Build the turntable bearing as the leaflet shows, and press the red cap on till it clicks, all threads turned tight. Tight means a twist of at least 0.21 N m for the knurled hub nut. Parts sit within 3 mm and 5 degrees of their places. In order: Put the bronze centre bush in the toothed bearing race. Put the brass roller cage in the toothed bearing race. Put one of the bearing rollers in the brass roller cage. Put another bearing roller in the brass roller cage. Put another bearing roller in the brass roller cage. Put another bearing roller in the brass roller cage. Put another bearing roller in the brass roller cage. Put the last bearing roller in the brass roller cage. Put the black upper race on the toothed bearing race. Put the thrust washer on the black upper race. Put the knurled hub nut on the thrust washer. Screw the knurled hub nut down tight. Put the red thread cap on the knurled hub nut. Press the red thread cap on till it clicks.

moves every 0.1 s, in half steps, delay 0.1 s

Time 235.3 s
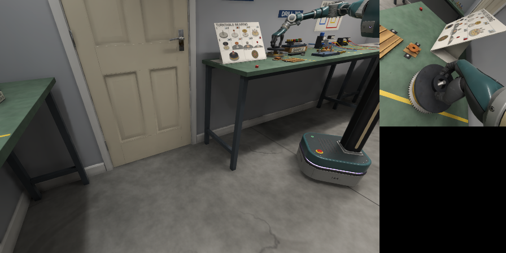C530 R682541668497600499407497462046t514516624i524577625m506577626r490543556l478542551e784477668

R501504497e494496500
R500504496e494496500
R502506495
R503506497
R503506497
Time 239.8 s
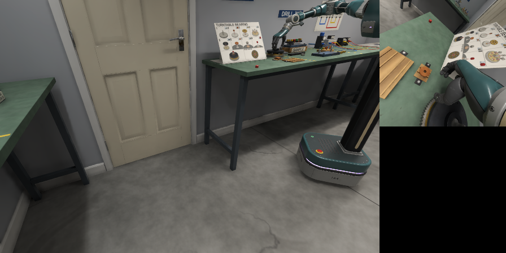C530 R673543636498600499410498457051t515515624i524581625m506580625r490540566l479539559e771473667

R481532422t501508500i500495500m500495500r500500499l500500499e451498495
R490532450498498501500t500497501i500500501m500500501r500500501l500500501e464500495
R496526478m500501500
R500514494i500501500
hold
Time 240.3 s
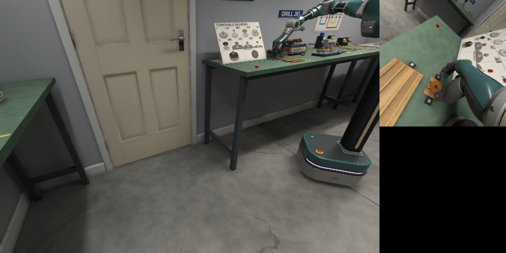C530 R670550625498600499411498455048t515516625i524579626m506579625r490540567l479539560e763473666

Rr500500499
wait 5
R503500497
R504504499
R506508500
R504510500
R504510500
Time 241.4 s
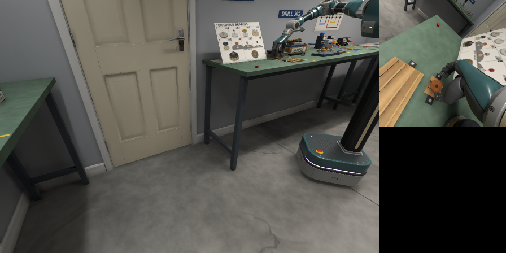C530 R670551625498600499411497455049t515515625i524578626m506579625r490540566l479539560e763474667

R504510499502500499500
R503512497
R502512495
R501512497
R501510497
